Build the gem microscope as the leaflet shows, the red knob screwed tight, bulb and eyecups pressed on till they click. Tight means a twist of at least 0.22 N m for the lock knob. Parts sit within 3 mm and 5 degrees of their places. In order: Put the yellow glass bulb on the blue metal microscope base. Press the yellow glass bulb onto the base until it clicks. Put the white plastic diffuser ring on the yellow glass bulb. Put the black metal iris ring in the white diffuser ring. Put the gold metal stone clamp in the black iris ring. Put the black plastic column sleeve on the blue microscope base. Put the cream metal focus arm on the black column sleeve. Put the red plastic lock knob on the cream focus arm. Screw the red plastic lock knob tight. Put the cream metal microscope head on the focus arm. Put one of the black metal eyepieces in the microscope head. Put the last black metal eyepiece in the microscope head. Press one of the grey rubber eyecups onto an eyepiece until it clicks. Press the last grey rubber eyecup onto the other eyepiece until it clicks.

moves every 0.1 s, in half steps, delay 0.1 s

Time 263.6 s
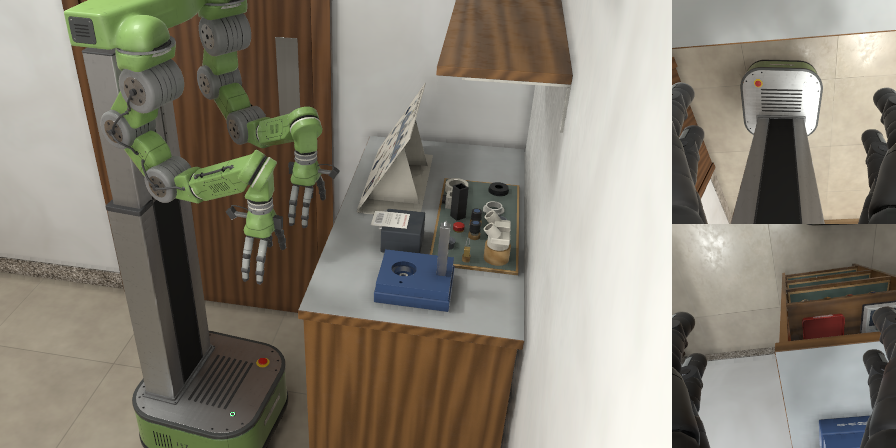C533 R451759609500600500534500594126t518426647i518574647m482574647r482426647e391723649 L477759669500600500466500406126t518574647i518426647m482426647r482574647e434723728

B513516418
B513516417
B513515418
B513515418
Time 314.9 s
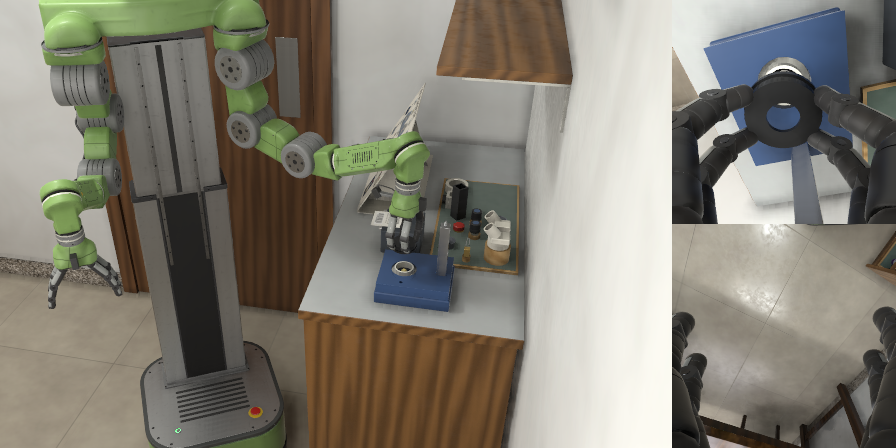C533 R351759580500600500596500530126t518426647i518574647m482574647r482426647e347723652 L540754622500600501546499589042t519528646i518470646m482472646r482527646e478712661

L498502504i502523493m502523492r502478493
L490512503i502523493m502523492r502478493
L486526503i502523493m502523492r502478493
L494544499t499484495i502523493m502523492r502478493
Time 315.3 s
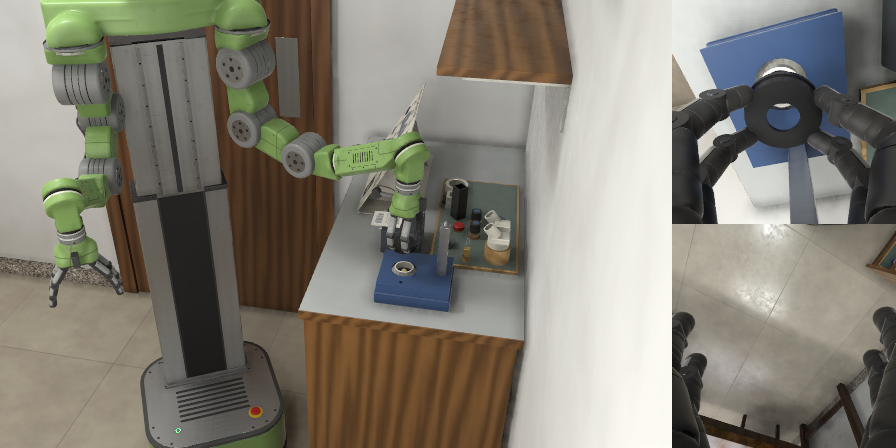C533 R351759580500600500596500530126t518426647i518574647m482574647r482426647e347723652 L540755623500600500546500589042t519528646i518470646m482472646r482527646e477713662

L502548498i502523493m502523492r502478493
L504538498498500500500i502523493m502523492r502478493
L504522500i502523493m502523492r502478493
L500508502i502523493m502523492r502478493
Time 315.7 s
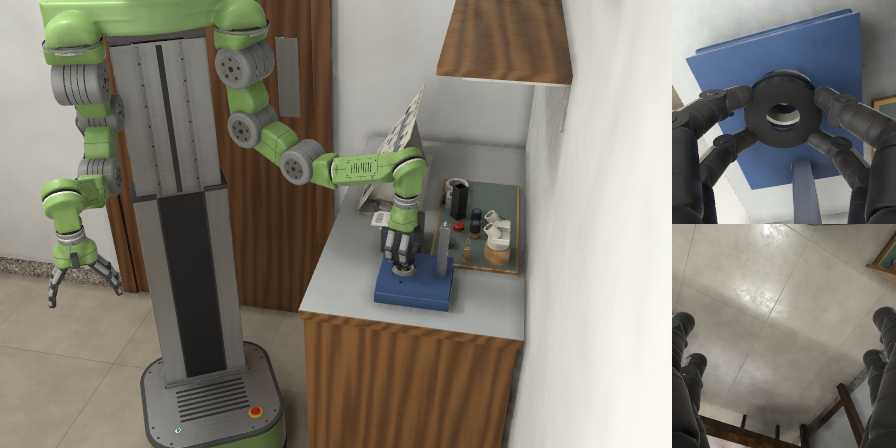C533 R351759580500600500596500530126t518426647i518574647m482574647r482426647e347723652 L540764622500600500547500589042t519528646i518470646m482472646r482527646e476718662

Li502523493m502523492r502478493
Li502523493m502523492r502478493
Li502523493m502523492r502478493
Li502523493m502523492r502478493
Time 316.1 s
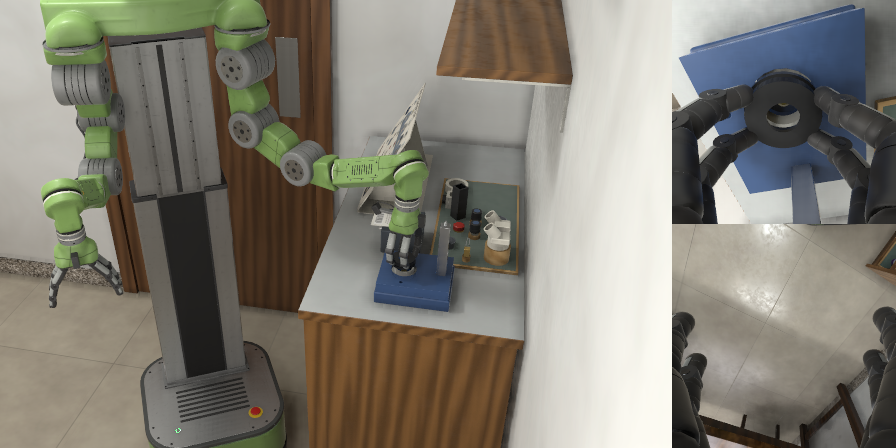C533 R351759580500600500596500530126t518426647i518574647m482574647r482426647e347723652 L540766622500600500546500589042t519528646i518470646m482472646r482527646e476719662

Li502523493m502523492r502478493
L500500500i502523493m502523492r502478493
Li502523493m502523492r502478493
L498498500i502523493m502523492r502478493
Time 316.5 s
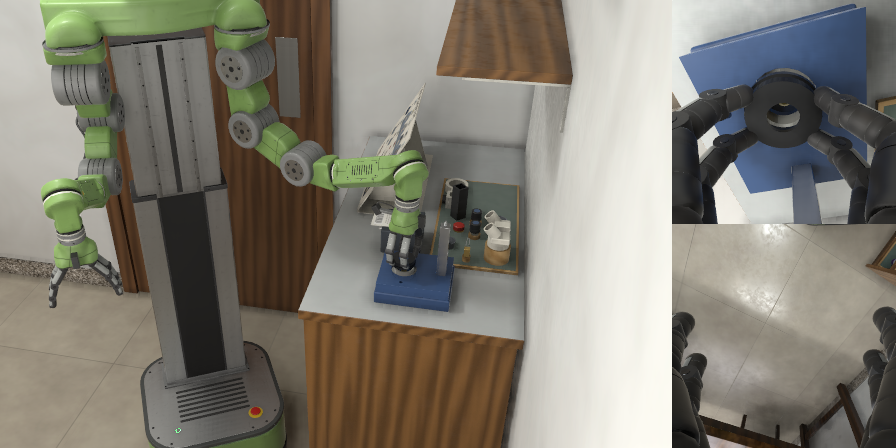C533 R351759580500600500596500530126t518426647i518574647m482574647r482426647e347723652 L540766622500600500546500589042t519528646i518470646m482472646r482527646e476719662

Li502523493m502523492r502478493
Li502523493m502523492r502478493
Li502523493m502523492r502478493
L500502502i502523493m502523492r502478493
L502506502i502523493m502523492r502478493
L502506502500500498500i502523493m502523492r502478493
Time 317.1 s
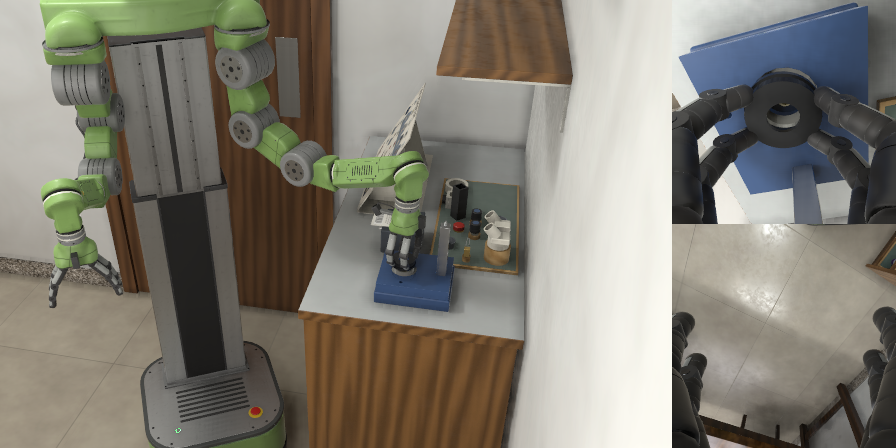C533 R351759580500600500596500530126t518426647i518574647m482574647r482426647e347723652 L541767622500600500547500589042t519528646i518470646m482472646r482527646e477719662

L502504502i502523493m502523492r502478493
Li502523493m502523492r502478493
Li502523493m502523492r502478493
Li502523493m502523492r502478493
Li502523493m502523492r502478493
Li502523493m502523492r502478493
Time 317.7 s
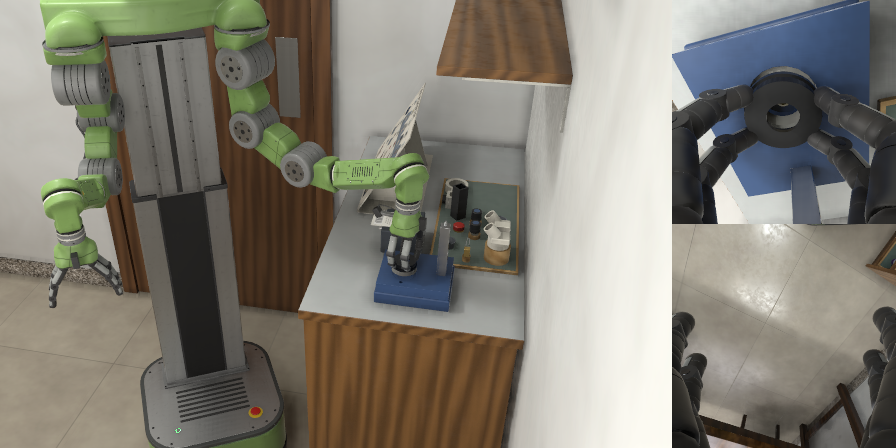C533 R351759580500600500596500530126t518426647i518574647m482574647r482426647e347723652 L541768622500600500546500589042t519528646i518470646m482472646r482527646e477720662

L498502502i502523493m502523492r502478493
L498504502498500500500i502523493m502523492r502478493
L498504502i502523493m502523492r502478493
L498506502i502523493m502523492r502478493
L498508502i502523493m502523492r502478493
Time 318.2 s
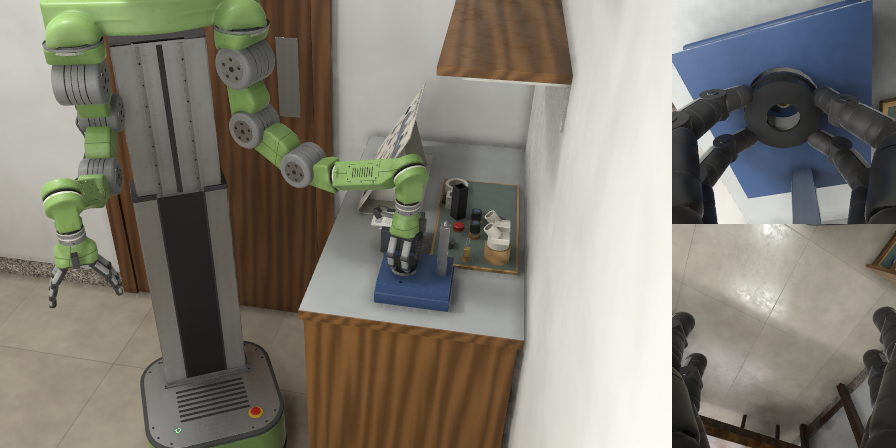C533 R351759580500600500596500530126t518426647i518574647m482574647r482426647e347723652 L541769622500600499547501589042t519528646i518470646m482472646r482527646e476720662

L498508502i502523493m502523492r502478493
L498508502i502523493m502523492r502478493
L498508502i502523493m502523492r502478493
L498504500i502523493m502523492r502478493
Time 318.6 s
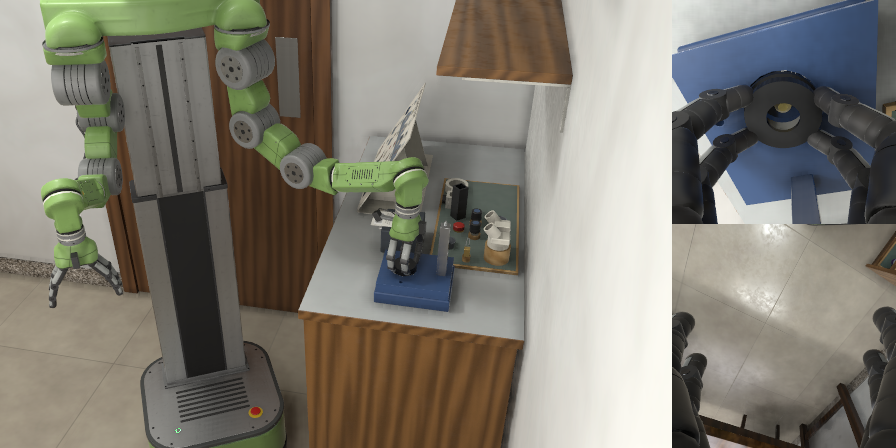C533 R351759580500600500596500530126t518426647i518574647m482574647r482426647e347723652 L541771622500600499546501589042t519528646i518470646m482472646r482527646e476721662

Li502523493m502523492r503478493
L498500502i502523493m503523492r503478493
Li503523493m503523492r503478493
Lt499487496i502520494m502520494r502481494
Lt500494498i501509498m501508498r501492498
Lt500501500i500499500m500499500r500501500
Lt500501500
Lt500501500i500498500m500498500r500501500
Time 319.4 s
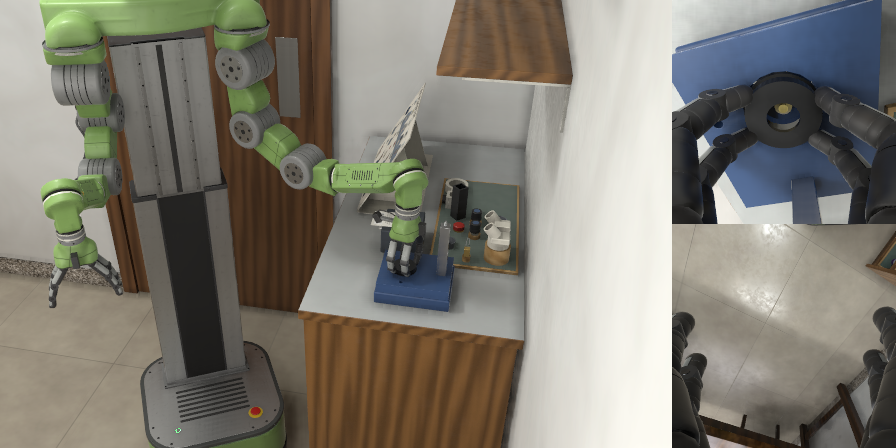C533 R351759580500600500596500530126t518426647i518574647m482574647r482426647e347723652 L541771622501600499546501589045t519529646i518469646m482471646r482529646e476722662

Lt500502500i500498500m500498500r500502500
Lt500505500i500496500m500495500r500505500
Lt500506500i500495500m500494500r500507500
L498500502t499506500i500497500m500493500r500505500
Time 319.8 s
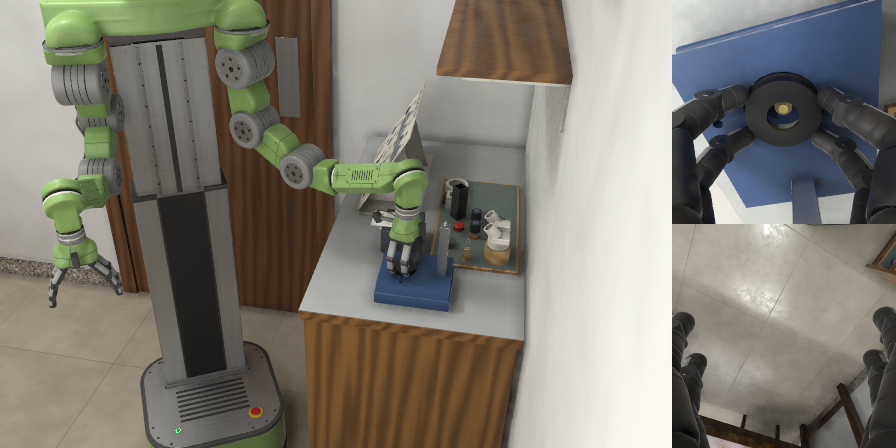C533 R351759580500600500596500530126t518426647i518574647m482574647r482426647e347723652 L541772622500600499546501589051t519532646i518466646m482468646r482532646e476722662

Lt499505501i500499501m500494501
Lm500495501r500503501
L500496502
L500492502r500503501
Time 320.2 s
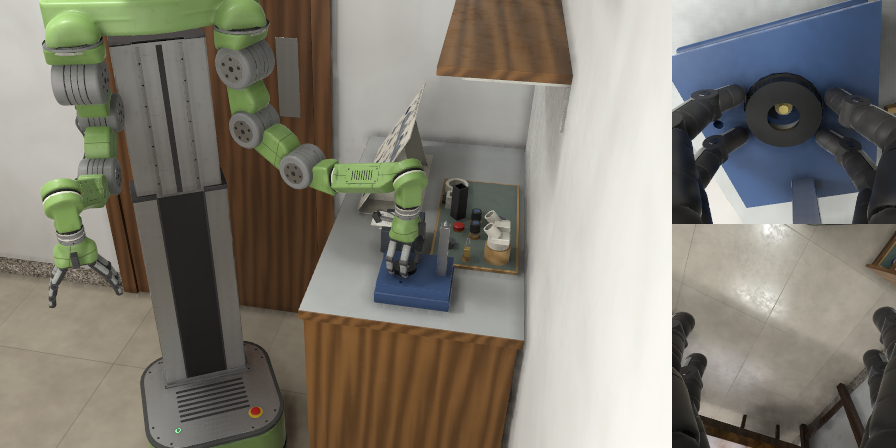C533 R351759580500600500596500530126t518426647i518574647m482574647r482426647e347723652 L541771622500600499546501589058t518538647i518464647m482463647r482535647e476722663

L500484502t500498500i500503500m500503500r500498500
L498480500t500493499i500510498m500511498r500490498
L498486502t500499500i500500499m500501500r500499500
L498492502t501500500i500498500m500499500r500502500
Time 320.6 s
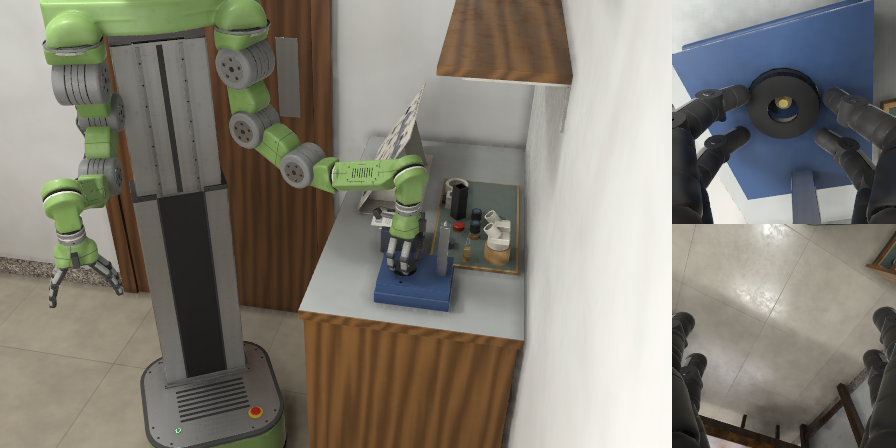C533 R351759580500600500596500530126t518426647i518574647m482574647r482426647e347723652 L541769622501600499546501589049t518534646i518469646m482467646r482531646e476721662

Lm500497501
Li500497501m500499500
Lt500498500i500501500m500502500r500498500
L505494507500504498500t500493500i500508500m500507500r500492500
L517486516500512498500t499488500i500512500m500512500r500488500
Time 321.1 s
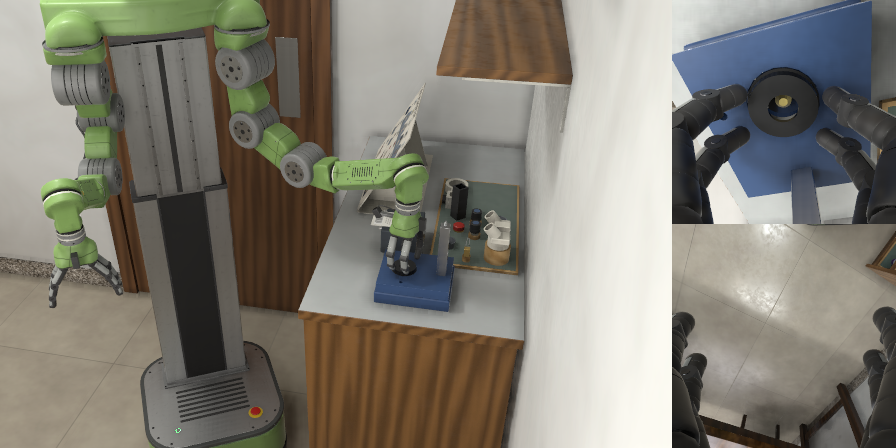C533 R351759580500600500596500530126t518426647i518574647m482574647r482426647e347723652 L541768622500600499546501589055t519536647i518465647m482465647r482535647e476720662

L535480534501528494500t500488500i500512500m500512500r500488500
L554476547503546488500t500497499i500504499m500505499r500495499
L563480556505560486500t500499500i500501500m500501500r500499500
L565488559508568485500t500499500i500502500m500502500r500498500
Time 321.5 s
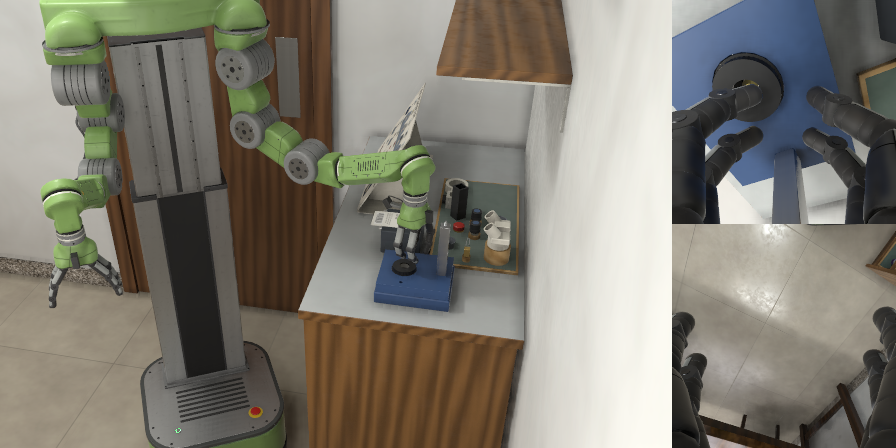C533 R351759580500600500596500530126t518426647i518574647m482574647r482426647e347723652 L549765628505600499564497577031t519524647i518476647m482476647r482523647e479718664

L563496554510572483500t500491498i500511497m500511497r500489497
L559502552512574483500t500499500i500501500m500501500r500499500
L557508552514572483500t500498500i500502500m500503500r500497500
L557514552516568483500t500502501i500497501m500497501r500504501
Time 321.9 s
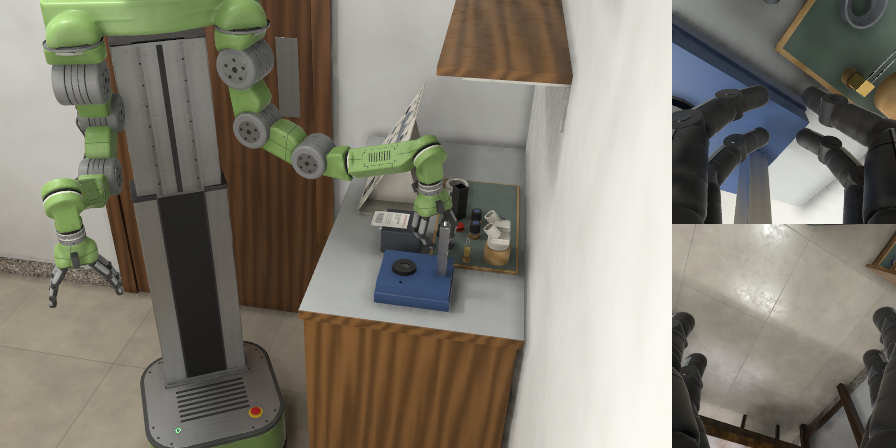C533 R351759580500600500596500530126t518426647i518574647m482574647r482426647e347723652 L564764640516599500593485532021t519519645i518482645m482482645r482517645e483716668

L554518547513558485500i500499501m500499501r500502501
L548522543511546487500
L535518532509530491500
L520512518505518494500
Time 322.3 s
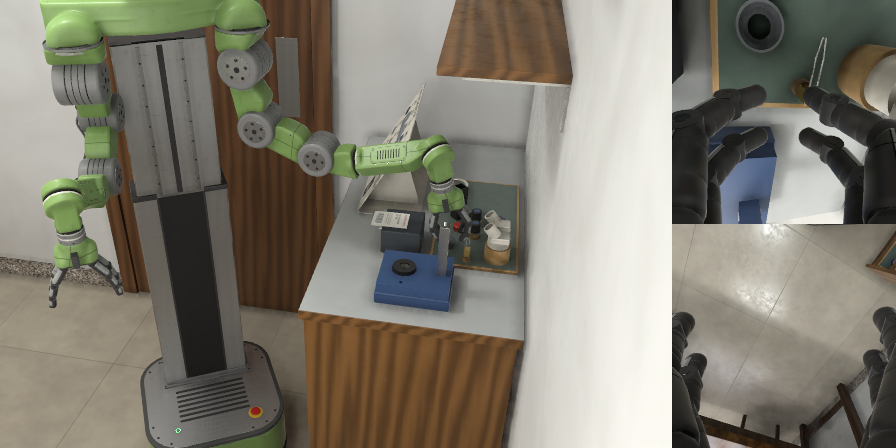C533 R351759580500600500596500530126t518426647i518574647m482574647r482426647e347723652 L577768650526597501596474487026t519521646i518479646m482479647r482521647e487717671

L507506509502508496500
hold
hold
hold
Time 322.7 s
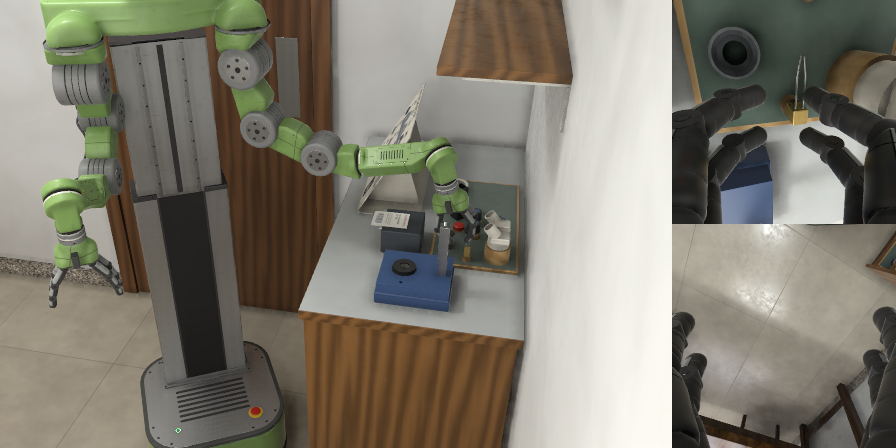C533 R351759580500600500596500530126t518426647i518574647m482574647r482426647e347723652 L580770653528596501594473478026t519521646i518479647m482479647r482521647e488717672

Lt500507500i500505500m500505500r500506500
L500498502t500511501i500509497
Lt500511501i500509497m500506500r500506500
Lt500512500i500509497m500506499r500506500
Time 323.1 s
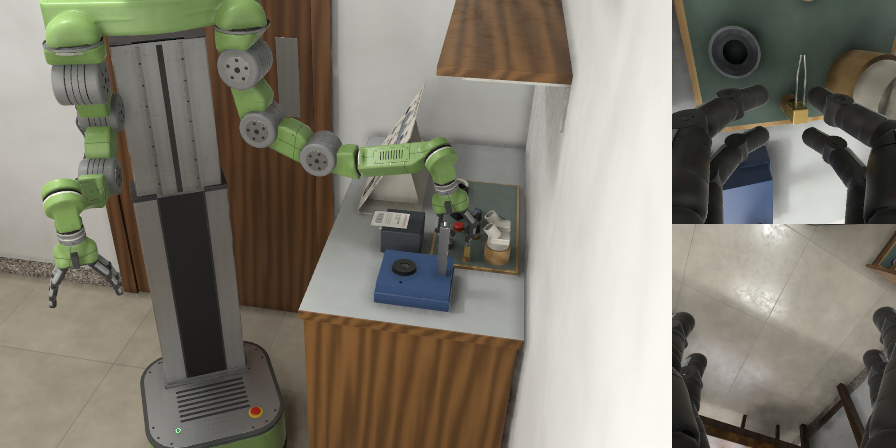C533 R351759580500600500596500530126t518426647i518574647m482574647r482426647e347723652 L580770653528596501594473479028t519527647i518483646m482482647r482525647e488717672

Li500509497m500507499r500506500
Li500509497m500507499r500506500
Lt500502500i500508496m500507499r500505500
Lt500501500i500508496m500507498
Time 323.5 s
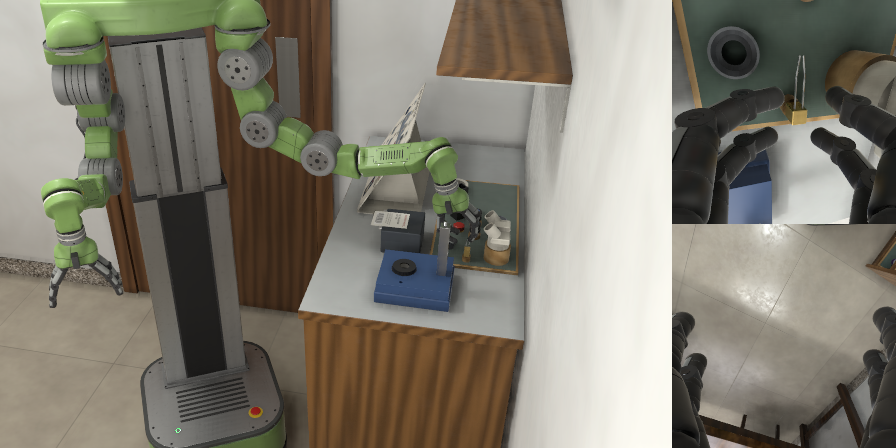C533 R351759580500600500596500530126t518426647i518574647m482574647r482426647e347723652 L580770653528596501594473479029t519538647i518493642m482489646r482531647e488717672

Li500508496
Li500508495
Li500508495
Li500507495
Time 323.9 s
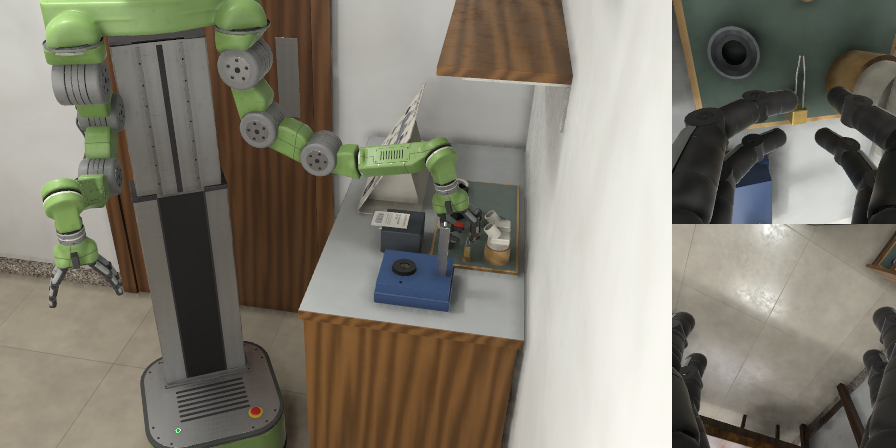C533 R351759580500600500596500530126t518426647i518574647m482574647r482426647e347723652 L580770653528596501594473479021t519539647i518503638m482495644r482534647e488717672

Li500506495
L500510502
L504524500i500503497
L508532501i500502497
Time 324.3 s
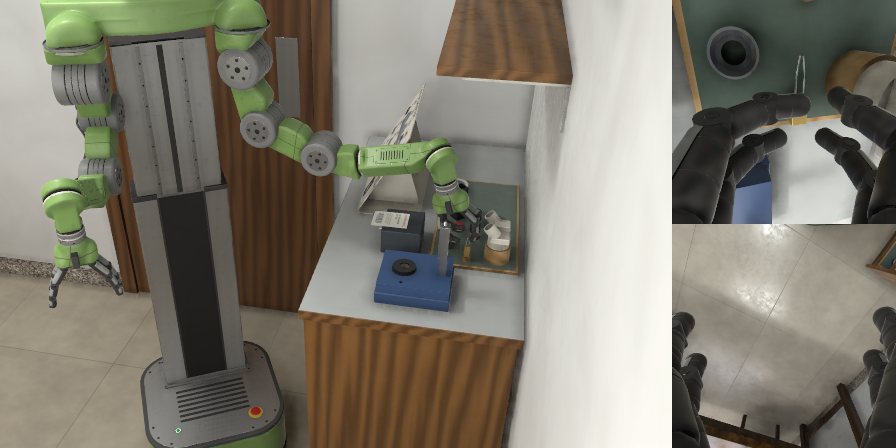C533 R351759580500600500596500530126t518426647i518574647m482574647r482426647e347723652 L580771653528596501594473479013t519539647i518510632m482496644r482534647e488717672

L510534501498498498500i500502497
L506530503i500501497
L502516502i500501497
L498506502i500501498
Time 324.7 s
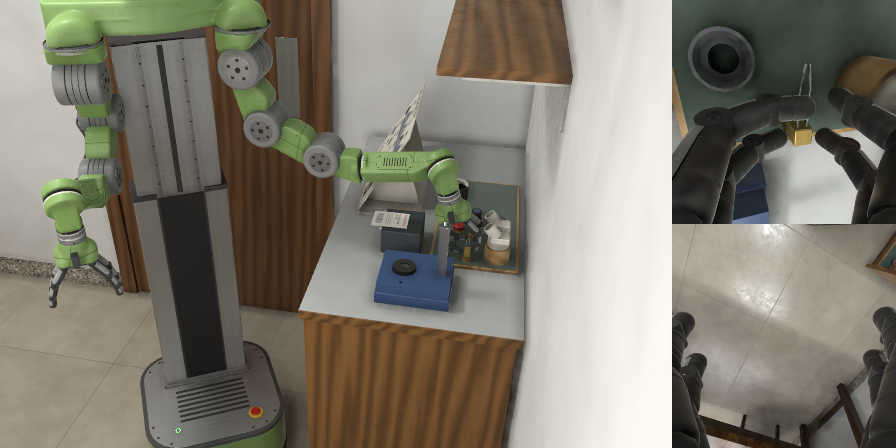C533 R351759580500600500596500530126t518426647i518574647m482574647r482426647e347723652 L583778653529596501594472480011t519539647i518512628m482496644r482534647e490718672

hold
hold
hold
Lm500506497r500493500
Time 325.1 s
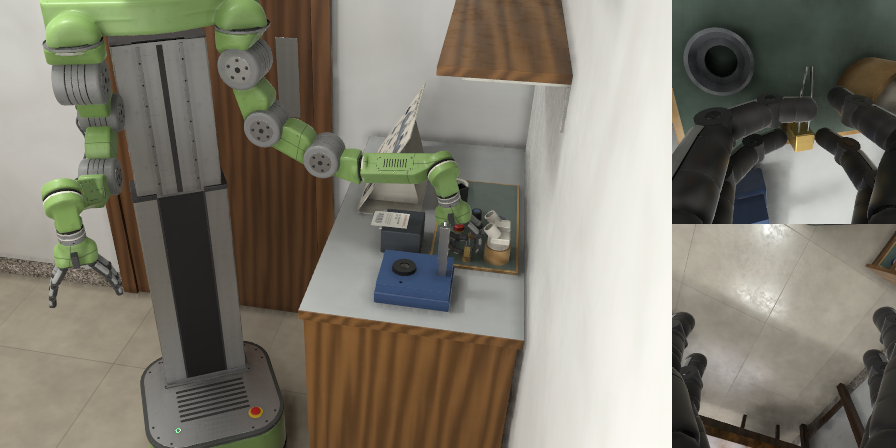C533 R351759580500600500596500530126t518426647i518574647m482574647r482426647e347723652 L583779653529596501594472480010t519539647i518513627m482496644r482534647e490718672

Lm500508496r500494501
Lm500508496
Lm500506496r500494500
Lm500507496r500493500
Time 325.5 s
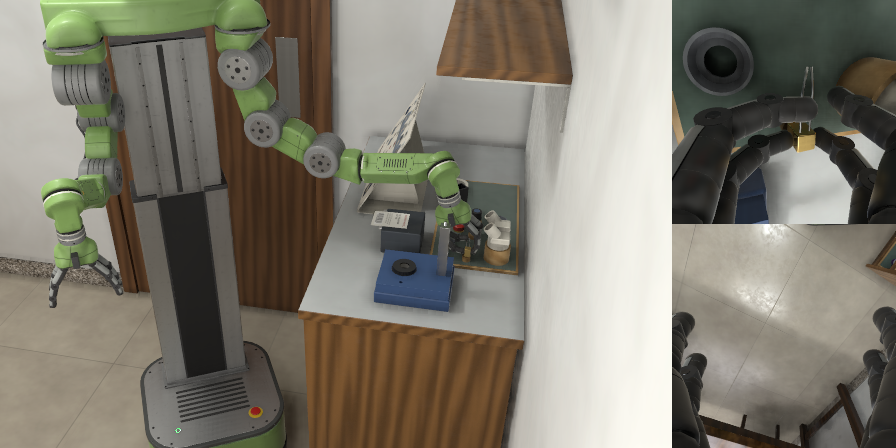C533 R351759580500600500596500530126t518426647i518574647m482574647r482426647e347723652 L583780653529596501594472480010t519539647i518513627m482501641r482531648e490718672

Lm500508495r500492499
Lm500508495
hold
hold
L498484502m500507496
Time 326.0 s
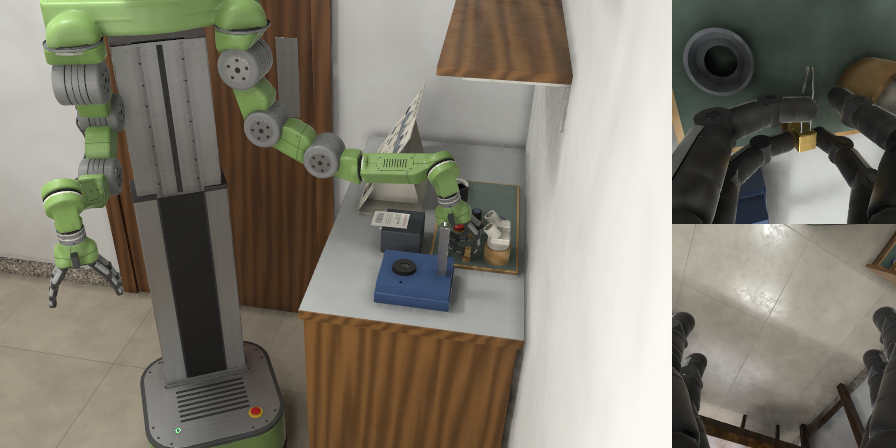C533 R351759580500600500596500530126t518426647i518574647m482574647r482426647e347723652 L583780653529596501594472480010t519539647i518513627m482503640r482530648e490718672

L494468499
L477448490
L452436479
L427440465
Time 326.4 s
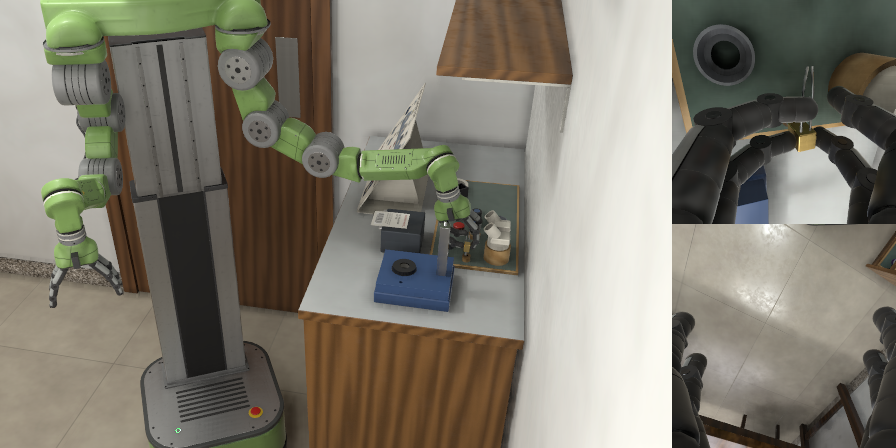C533 R352759580500600500596500530126t518426647i518574647m482574647r482426647e347723652 L581773652529596500594472480010t519539647i518513627m482503640r482530648e488718672

L412452453502500502500
L407462445
L407470439
L410478433e451500489
